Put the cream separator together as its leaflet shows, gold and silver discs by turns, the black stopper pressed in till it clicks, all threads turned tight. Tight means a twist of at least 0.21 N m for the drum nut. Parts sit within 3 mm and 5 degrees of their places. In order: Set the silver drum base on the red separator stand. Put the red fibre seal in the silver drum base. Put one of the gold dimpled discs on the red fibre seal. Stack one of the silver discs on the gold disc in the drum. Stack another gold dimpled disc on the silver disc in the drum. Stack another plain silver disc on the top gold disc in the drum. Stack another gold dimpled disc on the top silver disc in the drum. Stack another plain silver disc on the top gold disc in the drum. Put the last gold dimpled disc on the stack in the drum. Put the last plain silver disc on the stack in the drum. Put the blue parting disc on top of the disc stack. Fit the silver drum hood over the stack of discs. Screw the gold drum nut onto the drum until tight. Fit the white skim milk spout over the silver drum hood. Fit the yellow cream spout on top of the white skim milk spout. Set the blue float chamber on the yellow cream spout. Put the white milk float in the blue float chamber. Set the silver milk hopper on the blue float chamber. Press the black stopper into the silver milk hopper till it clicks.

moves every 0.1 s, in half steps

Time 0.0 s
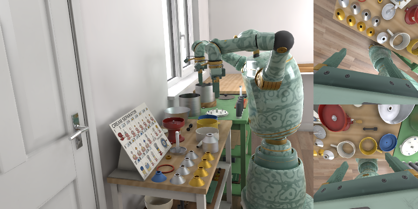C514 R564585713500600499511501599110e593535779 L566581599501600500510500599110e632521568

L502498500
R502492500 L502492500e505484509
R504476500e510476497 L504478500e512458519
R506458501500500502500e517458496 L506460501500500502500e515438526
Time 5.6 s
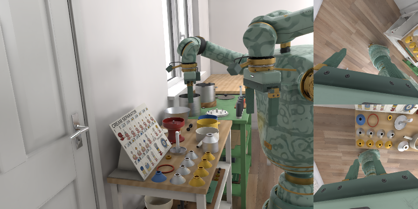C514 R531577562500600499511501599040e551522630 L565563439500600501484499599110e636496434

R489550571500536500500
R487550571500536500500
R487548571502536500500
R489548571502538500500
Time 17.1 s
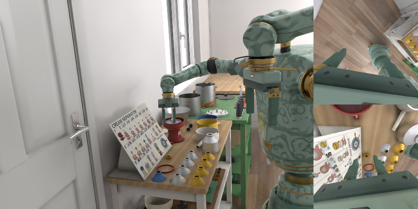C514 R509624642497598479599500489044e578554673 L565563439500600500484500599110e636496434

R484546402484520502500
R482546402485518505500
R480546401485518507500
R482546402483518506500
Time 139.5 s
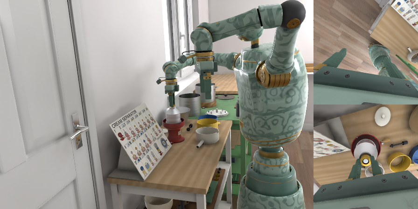C514 R516611684500600500544500590027e568546734 L542563521501600500500500600110e611495504

R502500500500612500500
R502500500500612500500
R502498500500612500500
R502498500500612498500
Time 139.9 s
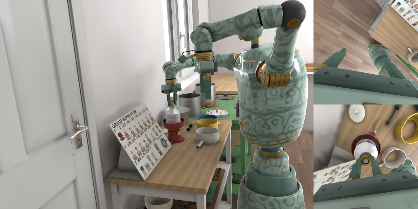C514 R516611684499600500596501528027e568549734 L542563521501600500500500600110e611495504

R500498498500612498500
R502498498500612500500
R502498498500612500500
R502498498498612500500
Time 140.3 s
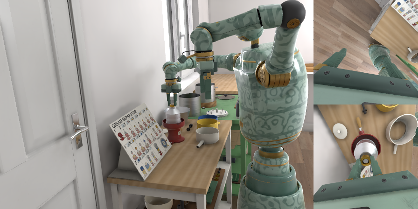C514 R516611684500600501586501448027e568552734 L542563521501600500500500600110e611495504

R502498498498612500500
R502498498498612500500
R500498498498612500500
R500498498498612500500
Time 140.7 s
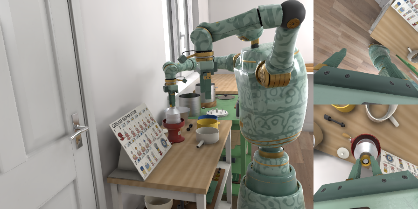C514 R516611684500600500519500402027e568556734 L542563521501600500500500600110e611495504

R500498498498612500500
R500498498498612500500
R500498498498612500500
R500498498498612502500
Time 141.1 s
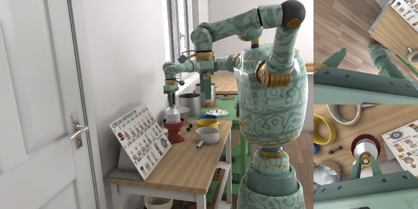C514 R516611684501600500441500419027e568560734 L542563521501600500500500600110e611495504

R500498498498612502500
R500498498498610500500
R500498498500612500500
R500498498500612502500
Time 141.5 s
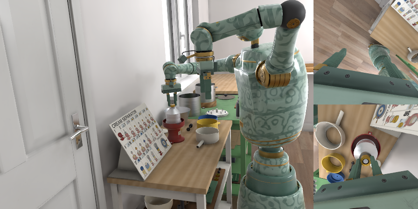C514 R516611684500600500401500489027e568564734 L542563521501600500500500600110e611495504

R500498498500612502500
R500498498498612502500
R498498498498612500500
R498498498500612500500
